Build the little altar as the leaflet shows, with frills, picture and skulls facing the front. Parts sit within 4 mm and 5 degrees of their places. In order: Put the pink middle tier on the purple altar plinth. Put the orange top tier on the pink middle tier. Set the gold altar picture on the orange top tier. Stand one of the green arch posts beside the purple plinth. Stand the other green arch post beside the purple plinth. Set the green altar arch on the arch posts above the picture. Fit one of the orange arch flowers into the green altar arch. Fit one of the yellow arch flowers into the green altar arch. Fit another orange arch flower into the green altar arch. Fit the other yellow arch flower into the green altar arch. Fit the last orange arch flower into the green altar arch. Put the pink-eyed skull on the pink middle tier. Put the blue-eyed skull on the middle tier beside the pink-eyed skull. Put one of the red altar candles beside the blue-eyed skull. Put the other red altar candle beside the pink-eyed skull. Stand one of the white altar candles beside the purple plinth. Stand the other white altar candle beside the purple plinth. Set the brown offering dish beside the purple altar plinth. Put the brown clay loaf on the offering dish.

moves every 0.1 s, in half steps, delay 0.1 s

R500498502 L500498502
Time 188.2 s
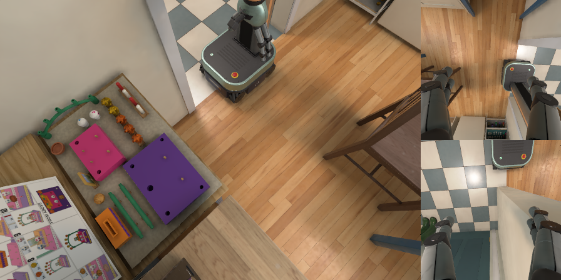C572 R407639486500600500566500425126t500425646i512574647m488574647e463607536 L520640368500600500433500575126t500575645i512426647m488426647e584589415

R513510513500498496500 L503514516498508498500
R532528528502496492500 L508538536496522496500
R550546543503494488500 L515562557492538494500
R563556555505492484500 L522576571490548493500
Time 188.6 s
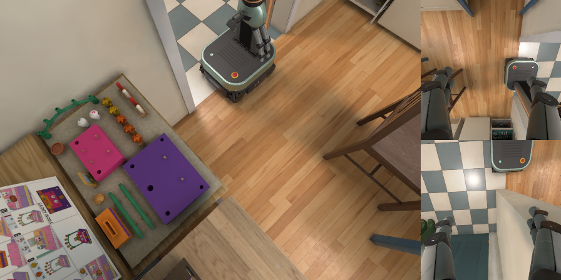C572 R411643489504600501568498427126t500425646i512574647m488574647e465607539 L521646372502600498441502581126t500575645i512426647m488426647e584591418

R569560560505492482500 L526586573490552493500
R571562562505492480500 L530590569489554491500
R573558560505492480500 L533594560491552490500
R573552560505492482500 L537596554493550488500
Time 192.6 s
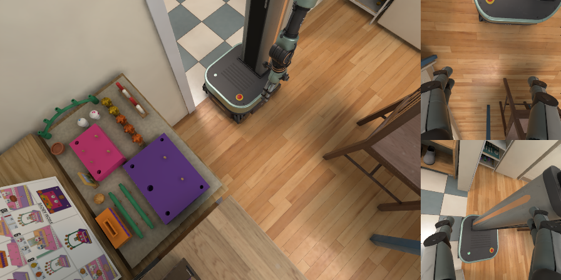C572 R510671514570569517561454435126t500425646i512574647m488574647e513583552 L563742382511599493575496566126t500575645i512426647m488426647e567608410

B542564500
B542565500
B541563501
B541562501
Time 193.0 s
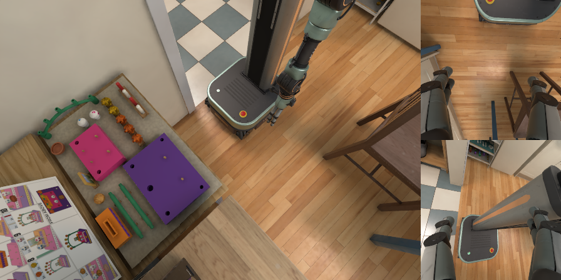C572 R515671484570569517561454435126t500425646i512574647m488574647e518583522 L568742351511599493575496566126t500575645i512426647m488426647e572608380

B540561501
B537557500
B535553500
B532549500
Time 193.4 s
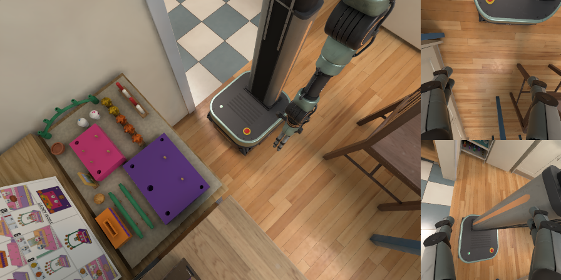C572 R519671454570569518561454435126t500425646i512574647m488574647e522583493 L573742322511599493575496566126t500575645i512426647m488426647e577608350

B530546501
B526540500
B522534500
B518527500
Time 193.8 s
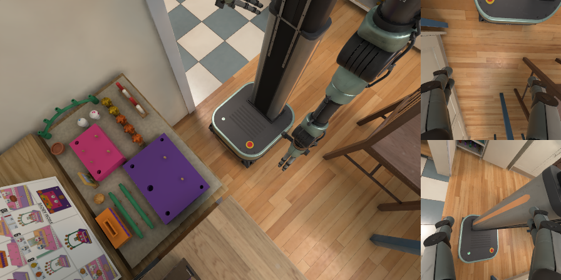C572 R523671433570569518561454436126t500425646i512574647m488574647e526583471 L576742301511599493575496566126t500575645i512426647m488426647e580608328

B514521500
B509513500
B504506501
B502502505
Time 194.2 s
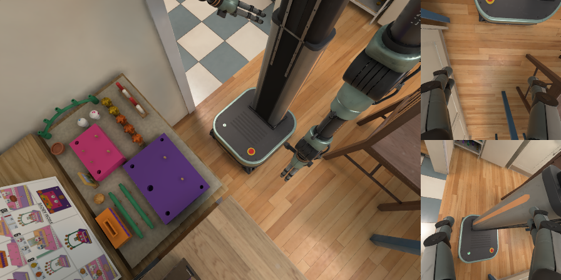C572 R524671424570569518561454436126t500425646i512574647m488574647e527583460 L577742292511599494575496566126t500575645i512426647m488426647e582608318

B503500513
B507501524
B511502535
B515503547
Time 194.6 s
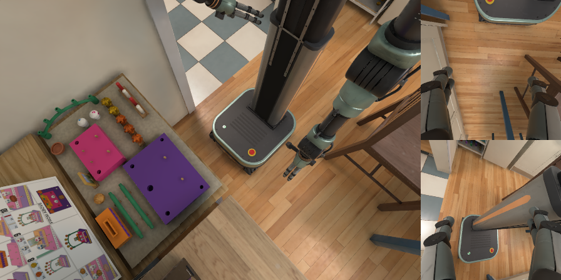C572 R521672423569569520564454439126t500425646i512574647m488574647e524583458 L580741293511599493572497570126t500575645i512426647m488426647e583608318

B518504557
B520505564
B522505571
B523505577
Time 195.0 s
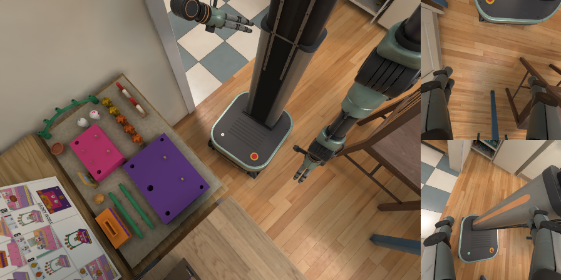C572 R510671411565569532573454450126t500425646i512574647m488574647e508583447 L590742293512599496559496581126t500575645i512426647m488426647e588608318

B524506582
B525506583
B525506583
B525506583
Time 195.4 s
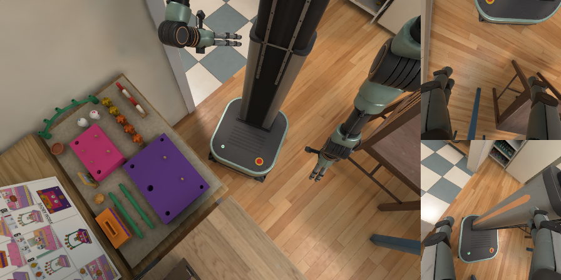C572 R498671392556569546583454468126t500425646i512574647m488574647e488583428 L603742296513599498539496592126t500575645i512426647m488426647e596608320

B524506579
B523506576
B521505570
B519504564
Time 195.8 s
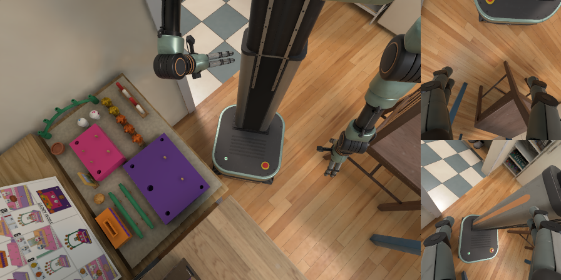C572 R491671372544569557588454488126t500425646i512574647m488574647e473583404 L615742302513599501517496598126t500575645i512426647m488426647e602608324

B517503555
B514503545
B511502535
B507502523
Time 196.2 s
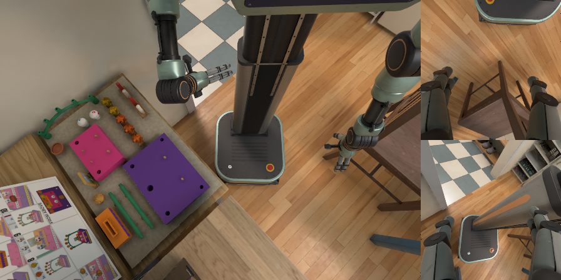C572 R489671358535569563589454501126t500425646i512574647m488574647e466583386 L622742307512599503502496600126t500575645i512426647m488426647e606608327

B503501512
hold
hold
hold
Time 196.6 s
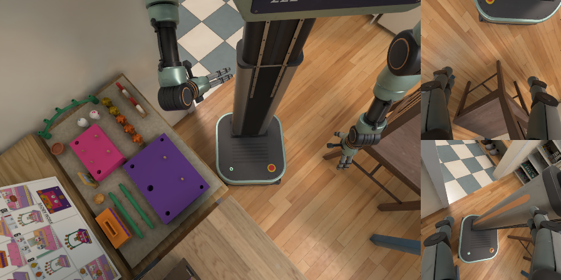C572 R489671355533569564589454504126t500425646i512574647m488574647e465583381 L623742308512599504499496600126t500575645i512426647m488426647e608608328

hold
hold
R475500483496496500500
R446502467492492502500
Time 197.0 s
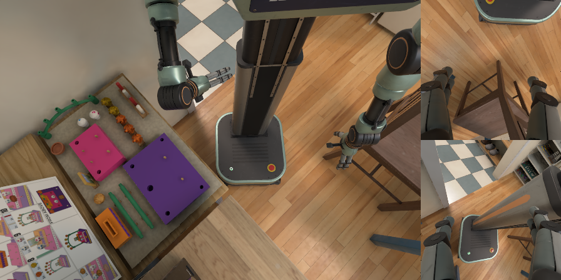C572 R488671355533569564589454504126t500425646i512574647m488574647e465583381 L623742308512599504499496600126t500575645i512426647m488426647e607608328

R419504450488490503500
R409506445486488503500
R403506441486486503500
R405506443486488505500
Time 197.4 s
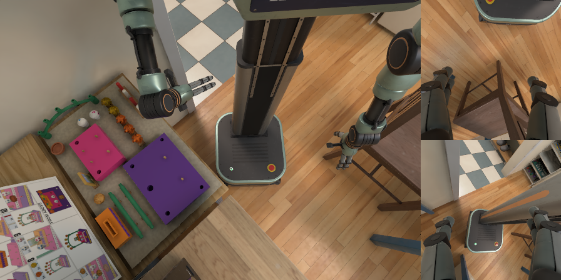C572 R472673345527575560589457515126t500425646i512574647m488574647e450583375 L623742308512599504499496600126t500575645i512426647m488426647e607608328

R407506443486488505500
R407506443484488503500
R407506445486488503500
R405506445486488505500
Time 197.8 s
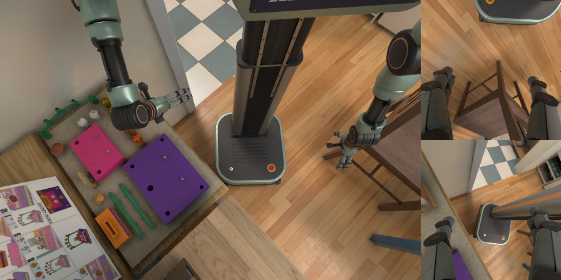C572 R452674334520581555588461526126t500425646i512574647m488574647e433579365 L623742308512599504499496600126t500575645i512426647m488426647e607608328

R405506445486488505500
R405504445486488505500
R407504447486488503500
R405506447486488503500
